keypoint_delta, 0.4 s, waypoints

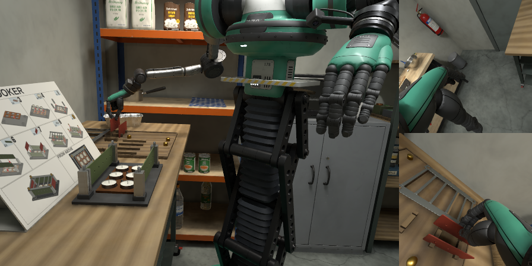R -375 244 1221, -5 100 1, -100 -5 4, 0, tips 15 43 124, 24 53 125, 6 53 125, -9 41 58, -21 39 53. L 219 78 419, 1 100 0, 66 0 75, 96, tips 15 12 123, 21 -106 124, 4 -106 125, -13 -107 122, -28 -104 102. Base. Camera 1191, 1 24 97, 100 -3 0

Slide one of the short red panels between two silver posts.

R523445453499500498500500490t508544470i494478487m498477485r499503498l500502498 L501500499499500501499500501 B500500500
